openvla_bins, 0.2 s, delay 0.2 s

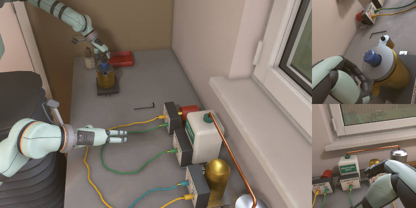R -131 75 708, 21 0 98, 97 15 -20, 81, tips 13 -10 103, 18 89 104, 3 90 105. L -252 -200 1259, -2 77 64, -95 -22 23, 0, tips 16 -33 89, 16 -45 91, 5 -37 58. Base. Camera 751, 1 -78 -63

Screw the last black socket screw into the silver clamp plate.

128 127 128 128 128 128 255 128 128 128 128 128 128 128 128 128 129 128 128 126 198 185 1 128 126 127 128 129 128 128 128 128 128 128 128
